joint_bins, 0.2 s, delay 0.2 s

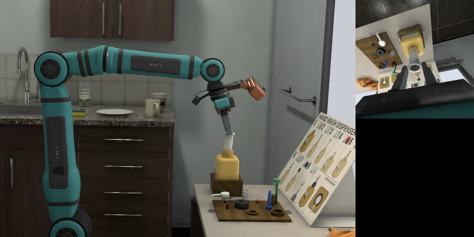R joints 25 -10 104 0 69 0, 571 -238 228, 27 -13 -95, 42 91 -1, 36. Camera -359 -1790 549, 42 89 -16, 91 -42 3

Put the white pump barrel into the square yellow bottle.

128 128 134 128 122 128 77
